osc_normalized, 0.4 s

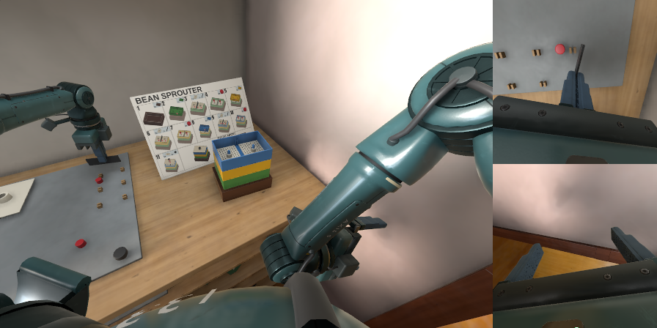R 352 -170 92, 48 -82 -33, 38 -15 91, 110. L 452 608 83, -7 13 -99, 89 46 0, 1. Base. Camera 110 22 489, 72 19 -67, 26 -97 0

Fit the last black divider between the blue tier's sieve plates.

[0.000, 0.000, 0.000, 0.000, 0.000, 0.000, -1.00, 0.060, -0.330, 0.373, -0.018, 0.008, -0.255, 1.00, 0.000, 0.000, 0.000]
